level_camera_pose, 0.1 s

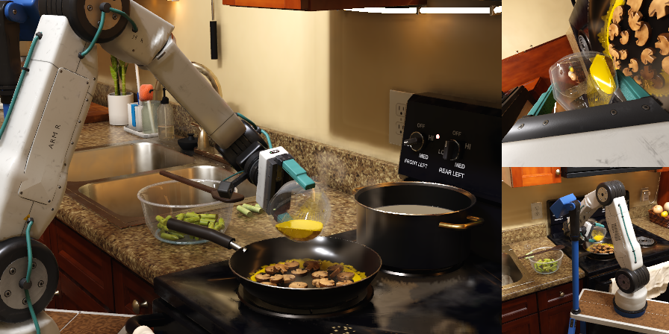R 82 420 1381, 48 33 -81, -8 94 34, 102. Camera 559, -1 24 97, 100 2 0
R520605595548533419492594534102

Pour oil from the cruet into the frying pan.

R520603603552538423509587549092
